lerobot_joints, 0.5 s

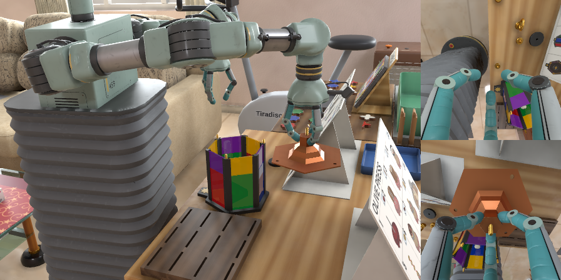R joints 102 9 -109 54 -101 100 -49, 633 -82 987, 0 0 -100, -50 -87 0, 27, tips 0 -22 145, 19 11 145, -18 10 145. L joints 86 46 -73 138 -127 127 68, 341 190 994, 0 0 -100, 93 36 0, 40, tips 0 28 146, 24 -14 147, -24 -14 147. Torso joints 360. Base. Camera 664 -1075 1412, -25 88 -40, 97 24 -6
{"right_j1.pos": 102.0, "right_j2.pos": 9.0, "right_j3.pos": -109.5, "right_j4.pos": 53.9, "right_j5.pos": -101.1, "right_j6.pos": 99.8, "right_j7.pos": -49.0, "right_grip.pos": 19, "right_thumb_x.pos": 0.0, "right_thumb_y.pos": -21.7, "right_thumb_z.pos": 145.4, "right_index_x.pos": 18.7, "right_index_y.pos": 10.7, "right_index_z.pos": 145.4, "right_middle_x.pos": -17.8, "right_middle_y.pos": 10.3, "right_middle_z.pos": 145.3, "left_j1.pos": 85.6, "left_j2.pos": 46.3, "left_j3.pos": -72.8, "left_j4.pos": 137.8, "left_j5.pos": -127.1, "left_j6.pos": 127.3, "left_j7.pos": 67.6, "left_grip.pos": 28, "left_thumb_x.pos": 0.0, "left_thumb_y.pos": 28.0, "left_thumb_z.pos": 146.5, "left_index_x.pos": 24.2, "left_index_y.pos": -13.9, "left_index_z.pos": 146.9, "left_middle_x.pos": -24.4, "left_middle_y.pos": -14.3, "left_middle_z.pos": 146.6, "t1.pos": 359.9, "forward.pos": 0.0, "left.pos": 0.0, "turn_left.pos": 0.0}

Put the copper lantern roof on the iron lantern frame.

{"right_j1.pos": 108.4, "right_j2.pos": 17.5, "right_j3.pos": -105.4, "right_j4.pos": 95.8, "right_j5.pos": -102.1, "right_j6.pos": 94.6, "right_j7.pos": -53.3, "right_grip.pos": 8, "right_thumb_x.pos": 0.0, "right_thumb_y.pos": 0.0, "right_thumb_z.pos": 134.5, "right_index_x.pos": -8.2, "right_index_y.pos": -5.3, "right_index_z.pos": 127.5, "right_middle_x.pos": 8.0, "right_middle_y.pos": -4.7, "right_middle_z.pos": 128.3, "left_j1.pos": 85.6, "left_j2.pos": 46.3, "left_j3.pos": -72.8, "left_j4.pos": 137.8, "left_j5.pos": -127.2, "left_j6.pos": 127.3, "left_j7.pos": 67.6, "left_grip.pos": 28, "left_thumb_x.pos": 0.0, "left_thumb_y.pos": 27.5, "left_thumb_z.pos": 146.4, "left_index_x.pos": 23.9, "left_index_y.pos": -14.0, "left_index_z.pos": 146.9, "left_middle_x.pos": -24.0, "left_middle_y.pos": -13.9, "left_middle_z.pos": 146.5, "t1.pos": 360.0, "forward.pos": 0.2, "left.pos": 0.1, "turn_left.pos": 0.0}
